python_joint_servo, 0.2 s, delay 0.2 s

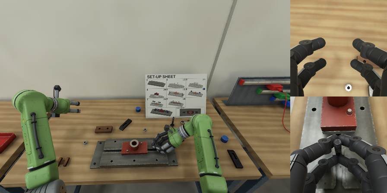R joints 8 -12 80 36 100 -134 55, 516 -68 55, -1 75 -67, 100 1 0, 0, tips 18 -6 147, 18 6 147, -18 5 148, -18 -7 147. L joints 24 2 76 55 52 -110 108, 650 372 208, 70 0 -71, 0 -100 0, 40, tips 18 28 147, 18 -28 147, -18 -28 147, -18 28 147. Torso joints 671. Base. Camera 121 -1 655, 81 -2 -58, -2 -100 0
right.servo_j([0.134, -0.205, 1.392, 0.633, 1.738, -2.334, 0.956])
right.gripper.move(0.000)
right.move_thumb(0.018, -0.006, 0.147)
right.move_index(0.018, 0.006, 0.147)
right.move_middle(-0.018, 0.005, 0.148)
right.move_ring(-0.018, -0.007, 0.147)
left.servo_j([0.419, 0.032, 1.325, 0.954, 0.908, -1.913, 1.884])
left.gripper.move(0.040)
left.move_thumb(0.018, 0.028, 0.147)
left.move_index(0.018, -0.028, 0.147)
left.move_middle(-0.018, -0.028, 0.147)
left.move_ring(-0.018, 0.028, 0.147)
torso.move(0.671)
base.move(0.000, 0.000, 0.000)

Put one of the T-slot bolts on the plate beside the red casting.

right.servo_j([0.087, -0.216, 1.384, 0.658, 1.700, -2.278, 0.955])
right.move_thumb(0.018, -0.004, 0.145)
right.move_index(0.018, 0.002, 0.145)
right.move_middle(-0.018, 0.001, 0.144)
right.move_ring(-0.018, -0.003, 0.145)
